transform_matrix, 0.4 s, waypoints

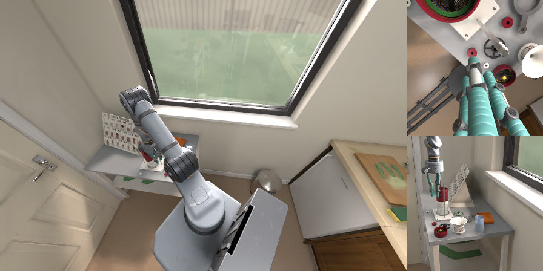R 534 -107 189, 0 0 -100, 46 -89 0, 24. Base. Camera -14 106 991, 40 -54 -75, -80 -60 0
matrix: 0.885 0.465 0.001 0.534 0.465 -0.885 0.000 -0.107 0.001 0.000 -1.000 0.189; gripper: 0.024
base: 0.000 0.000 0.000

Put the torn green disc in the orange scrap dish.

matrix: 0.885 0.466 0.002 0.608 0.466 -0.885 0.006 -0.089 0.004 -0.005 -1.000 0.229
